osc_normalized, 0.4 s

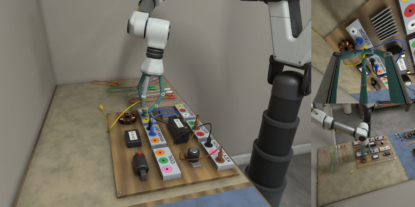R 402 -298 59, 18 -1 -98, -18 98 -4, 6, tips 0 -8 198, 10 3 199, -7 7 199. Base. Camera 785 384 474, -48 -76 -44, -85 53 0

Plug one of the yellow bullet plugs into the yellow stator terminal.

[-0.001, -0.003, -0.078, 0.000, 0.000, 0.000, 0.96, 0.000, 0.000, 0.000, 0.000, 0.000, 0.000, 0.000, 0.000, 0.000, 0.000, 0.000, 0.000]
